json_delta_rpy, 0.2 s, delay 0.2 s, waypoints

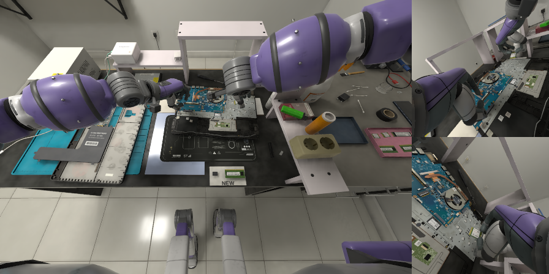R 529 -140 90, -4 -37 -93, 100 -6 -3, 20, tips 17 31 106, 18 62 108, 3 70 120, -13 61 112. L 530 83 79, 10 -27 -96, -80 54 -24, 5, tips 17 -32 106, 18 -62 107, 7 -43 74, -10 -40 66. Base. Head 0 63. Camera 167 0 499, 45 0 -89, 0 -100 0

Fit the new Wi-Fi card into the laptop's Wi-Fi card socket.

{"right": {"position": {"x": -0.9, "y": -0.7, "z": 1.3}, "rotation": {"roll": 0.0, "pitch": -0.1, "yaw": 0.0}, "grip": 0.05, "thumb": {"thumb_x": 0.4, "thumb_y": 1.9, "thumb_z": -1.5}, "index": {"index_x": 0.5, "index_y": -3.4, "index_z": -1.6}, "middle": {"middle_x": 0.1, "middle_y": -0.4, "middle_z": -0.1}, "ring": {"ring_x": 0.0, "ring_y": -0.1, "ring_z": -0.1}}, "left": {"position": {"x": -1.4, "y": -1.0, "z": 1.4}, "rotation": {"roll": -0.2, "pitch": 0.0, "yaw": -0.5}, "thumb": {"thumb_x": -0.1, "thumb_y": -0.6, "thumb_z": -0.8}, "index": {"index_x": -0.2, "index_y": -0.1, "index_z": 0.0}, "middle": {"middle_x": -0.1, "middle_y": -0.1, "middle_z": -0.3}, "ring": {"ring_x": 0.0, "ring_y": -0.1, "ring_z": 0.5}}, "base": {"forward": 50.6, "left": 1.1, "turn_left": -0.1}, "head": {"pan": 0.0, "tilt": -0.1}}
